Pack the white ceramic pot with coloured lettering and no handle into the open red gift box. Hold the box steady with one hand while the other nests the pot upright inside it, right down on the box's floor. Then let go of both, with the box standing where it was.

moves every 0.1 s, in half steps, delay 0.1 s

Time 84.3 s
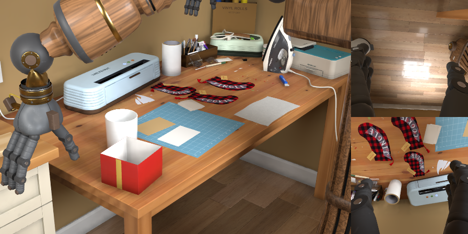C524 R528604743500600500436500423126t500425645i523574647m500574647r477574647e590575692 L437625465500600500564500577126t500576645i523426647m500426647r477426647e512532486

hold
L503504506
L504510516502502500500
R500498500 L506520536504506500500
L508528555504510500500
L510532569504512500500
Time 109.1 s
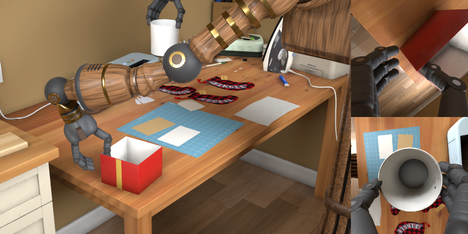C524 R492609700484592463417508556098t500442645i523554647m500558646r477554647e574571680 L447675563538592511588460525036t500528645i523474647m500474647r477474646e505595543

L502506500
L502504498
hold
hold
hold
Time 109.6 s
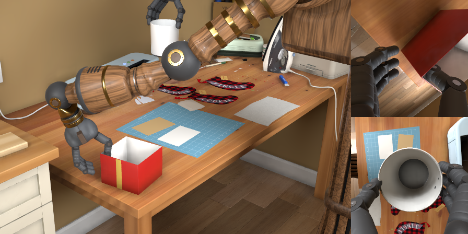C524 R492609700484592463417508555098t500442645i523554647m500558646r477554647e574571680 L447678563538592511588461525036t500528645i523474647m500474647r477474646e505595545

hold
hold
L500498502
hold
hold
hold
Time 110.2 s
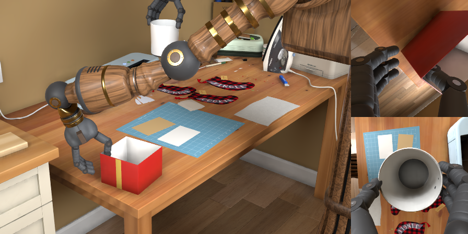C524 R492609700484592463417508556098t500442645i523554647m500558646r477554647e575571680 L447678564538592511588461525036t500528645i523474647m500474647r477474646e505595545

hold
R498498500 Lt500496500i500505500m500504500r500503500
Lm500505500r500504500
Lt500495500i500505500
Lt500496500i500505500m500505500r500504500
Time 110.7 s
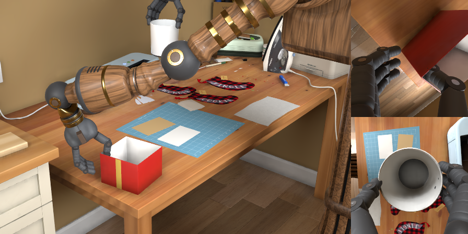C524 R492609700484592463417508555098t500442645i523554647m500558646r477554647e574571680 L447678563538592511588461525030t500525645i523478647m500478647r477477646e505594545

Lt500496500i500505500m500505500r500504500
Lt500496500i500505500m500505500r500504500
Lt500496500i500506500m500505500r500504500
Lt500496500i500506500m500505500r500504500
Lt500496500i500506500m500505500r500504500
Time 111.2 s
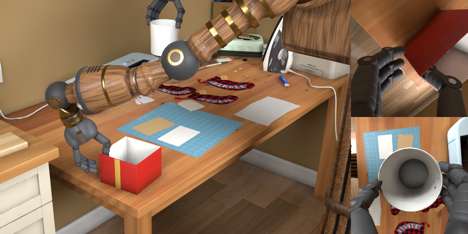C524 R492609700484592463417508555098t500442645i523554647m500558646r477554647e574571680 L447678563538592511588461525018t500520645i523485647m500484647r477482646e505594545

Lt500501500i500506500m500505500r500504500
Li500506500m500505500r500504500
Lt500502500i500506499m500505500r500504500
Li500505499m500505500r500504500
Li500504500m500505500r500504500
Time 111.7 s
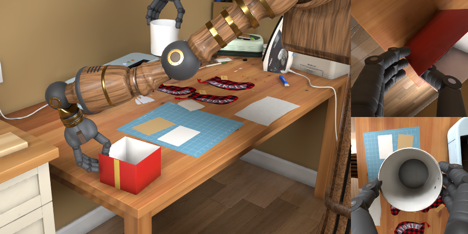C524 R492609700484592463417508555098t500442645i523554647m500558646r477554647e574571680 L447678563538592511588461525011t500520645i523493647m500491647r477488646e505594545

Lm500504500r500504500
Lr500504500
Lm500501499r500504500
Lr500504500
Lt500498499i500502499m500503499r500499500
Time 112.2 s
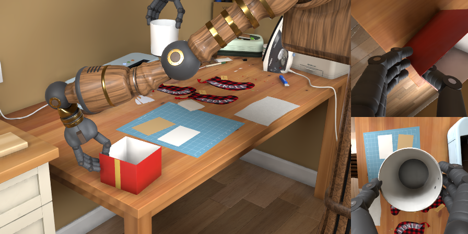C524 R492609700484592463417508555098t500442645i523554647m500558646r477554647e574571680 L447678563538592511588461525009t500520645i523496647m500494647r477492646e505594545

Lt500495499i500503499m500504499r500500499
Lt500493498m500505499r500500499
Li500503499
Lm500505498
Lm500506498r500501500
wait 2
R504494500 L502492502
L502486504
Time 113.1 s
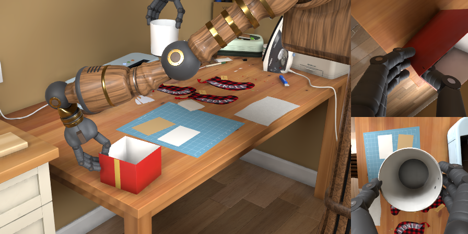C524 R492609700484592463417508555098t500442645i523554647m500558646r477554647e574571680 L447677563537592511588461525006t500518644i523500645m500494647r477494645e505594545

R502494500 L502476514
R502492500498500500500 L501466528500496500500
L504464552500492500500
L506466574500490500500
L506472592500486500500
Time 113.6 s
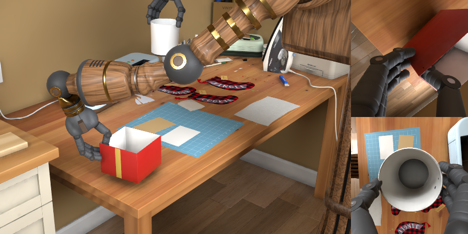C524 R492608700484591462417509555098t500442645i523554647m500558646r477554647e574571680 L447671570537592512588461528006t500518644i523500645m500494647r477495645e507597544

L507478604500482500500
L506480608502478498500
L506482606502478500500
L505480604500476500500
L506478606500474500500
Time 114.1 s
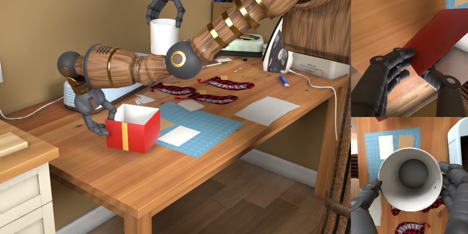C524 R492608700484591462417509555098t500442645i523554647m500558646r477554647e574571680 L448665598534592518582461543006t500518644i523500645m500494647r477495645e508598557

L502474608500474500500
L502472608500474500500i500501500m500507497r500501500
L502468606500474500500
L503464602500476502500
L509460598500478502500
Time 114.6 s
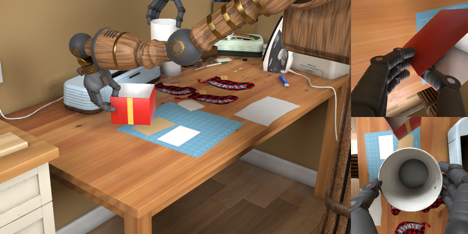C524 R492608700484591462417509555098t500442645i523554647m500558646r477554647e574571680 L448659625529592525570462561006t500518644i523500645m500495647r477495645e508593575

L516462595500482500500
R502496498 L528468591502488500500
L540476588502494502500
L549486583500500502500
L557490580500506500500
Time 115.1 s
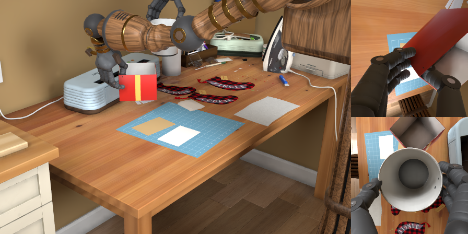C524 R492608700484591462417509555098t500442645i523554647m500558646r477554647e574571680 L454650655524593529559462572006t500518644i523501645m500495647r477495645e511589590

L563494576502510500500
L562498574502510500500
L557500564500508500500
L550496555500508500500
R502496498 L536496538
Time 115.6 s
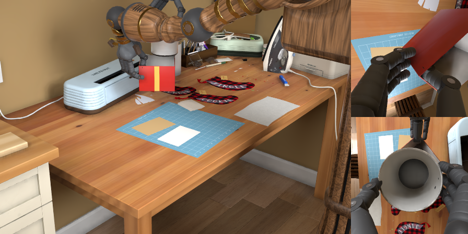C524 R492608700484591462417509555098t500442645i523554647m500558646r477554647e575571680 L470649677526593527564462567005t500518644i523501645m500495647r477495645e518586603

L523496524502502500500
R498496498
hold
L500498498500500500500
hold
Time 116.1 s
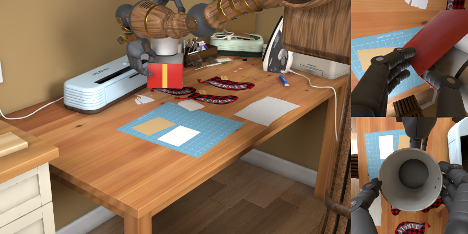C524 R492608700484591462417509555098t500442645i523554647m500558646r477554647e575570680 L475649683527593527566462565006t500518644i523501645m500495647r477495645e521584607

hold
hold
R504496500
R506496501 L504498500
hold
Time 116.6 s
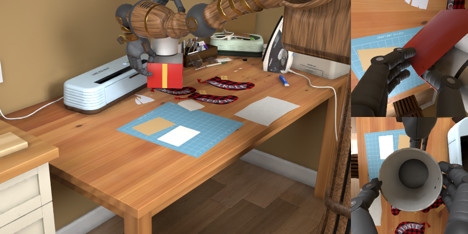C524 R492608700484591462417509555098t500442645i523554647m500558646r477554647e574571680 L475649683526593527566462565006t500518644i523501645m500495647r477495645e521584607

hold
hold
R502500498
R504504498
R506514499
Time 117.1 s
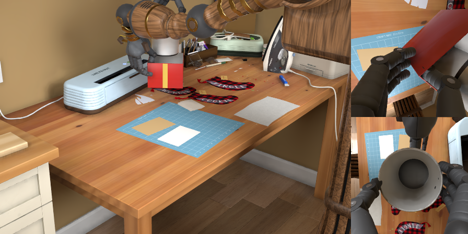C524 R493608700484591462417509555098t500442645i523554647m500558646r477554647e575572680 L476649683526593527566462565006t500518644i523501645m500495647r477495645e521584607

R506522499
R506532499
R504540500502500500500
R502544500
R502546498
